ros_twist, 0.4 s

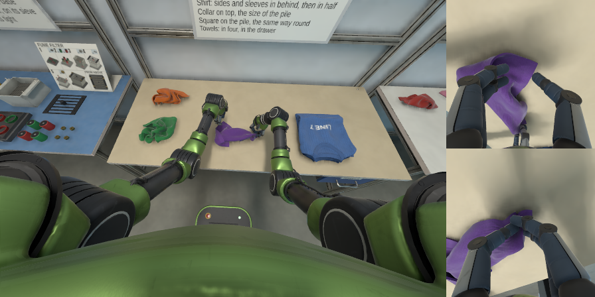R 629 -188 832, 0 0 -100, -51 -86 0, 0, tips 0 -10 141, 12 -8 142, -12 5 146. L 698 46 873, 0 0 -100, 92 -38 0, 38, tips 0 28 146, 12 -27 146, -12 -27 146. Base. Head 3 63. Camera 98 2 1645, 45 2 -89, 5 -100 0

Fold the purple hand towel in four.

right_twist: {linear: {x: 0.000, y: 0.000, z: 0.000}, angular: {x: 0.00, y: 0.00, z: 0.00}}
right_gripper: {position: 0.000}
right_thumb: {thumb_x: 0.000, thumb_y: 0.000, thumb_z: 0.000}
right_index: {index_x: 0.000, index_y: 0.000, index_z: 0.000}
right_middle: {middle_x: 0.000, middle_y: 0.000, middle_z: 0.000}
left_twist: {linear: {x: 0.002, y: -0.004, z: -0.003}, angular: {x: 0.01, y: -0.01, z: 0.02}}
left_gripper: {position: 0.038}
left_thumb: {thumb_x: 0.000, thumb_y: 0.000, thumb_z: 0.000}
left_index: {index_x: 0.000, index_y: 0.000, index_z: 0.000}
left_middle: {middle_x: 0.000, middle_y: 0.000, middle_z: 0.000}
cmd_vel: {linear: {x: 0.000, y: 0.000}, angular: {z: 0.000}}
head: {pan: 0.00, tilt: 0.00}
